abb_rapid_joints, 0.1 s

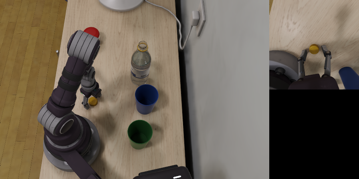R joints -7 36 25 143 14 3 -70, 141 71 21, 0 0 -100, 99 11 0, 47. Camera -42 -278 879, 33 29 -90, 72 -70 4
MoveAbsJ [-6.6,36.1,24.6,143.0,14.1,3.2,-70.4], vmax, fine, tool0;
g_MoveTo 47.1;

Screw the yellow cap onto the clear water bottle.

MoveAbsJ [-6.8,37.4,24.3,142.7,14.4,2.2,-70.5], vmax, fine, tool0;
